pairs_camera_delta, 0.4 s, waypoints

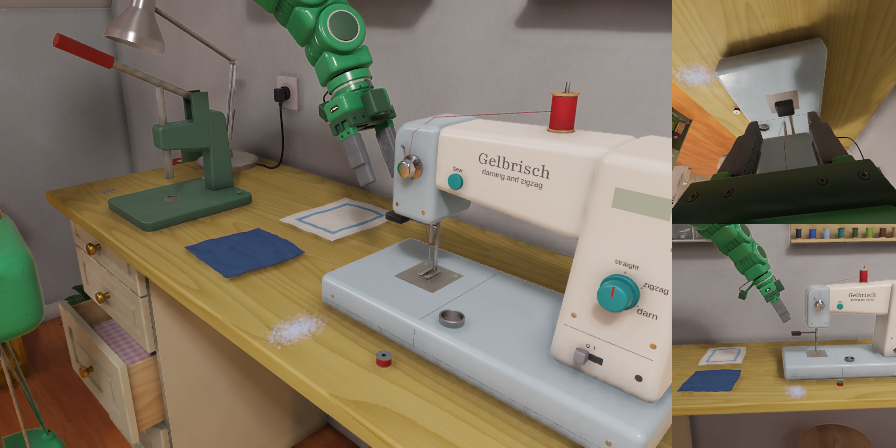R 69 -78 814, 34 94 -2, 73 -25 63, 58. Camera 1217, 0 -93 -38

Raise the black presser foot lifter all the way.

position x=+24 y=+71 z=+2 rotation rx=+0.0 ry=+0.0 rz=-0.1 grip=-6
